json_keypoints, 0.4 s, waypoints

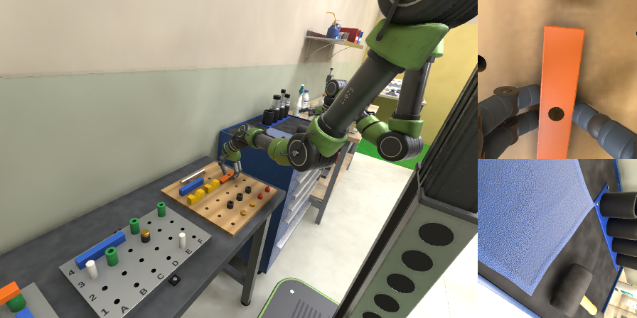R 382 -396 1094, 65 -37 -67, 58 -34 74, 126, tips 0 -75 146, 12 74 147, -12 74 147. L 564 -12 882, 0 0 -100, 100 0 0, 21, tips 0 19 145, 12 -19 146, -12 -19 146. Base. Camera 80 728 1439, 45 -76 -47, -82 -56 11
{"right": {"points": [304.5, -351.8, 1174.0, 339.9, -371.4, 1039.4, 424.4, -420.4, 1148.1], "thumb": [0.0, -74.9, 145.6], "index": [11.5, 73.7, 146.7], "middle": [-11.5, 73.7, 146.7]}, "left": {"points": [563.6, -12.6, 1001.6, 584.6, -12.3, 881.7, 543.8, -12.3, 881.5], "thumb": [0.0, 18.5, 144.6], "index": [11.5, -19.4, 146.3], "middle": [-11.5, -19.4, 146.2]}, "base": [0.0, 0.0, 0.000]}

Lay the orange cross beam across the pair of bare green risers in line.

{"right": {"points": [304.7, -351.9, 1173.8, 340.1, -371.6, 1039.2, 424.6, -420.5, 1147.9], "thumb": [0.0, -74.8, 145.6], "index": [11.5, 73.6, 146.8], "middle": [-11.5, 73.6, 146.8]}, "left": {"points": [563.9, -11.2, 1051.5, 577.6, -10.5, 931.6, 551.2, -11.2, 931.5], "thumb": [0.0, 5.3, 139.7], "index": [11.5, -7.6, 142.3], "middle": [-11.5, -7.5, 142.3]}, "base": [0.2, 0.0, 0.000]}
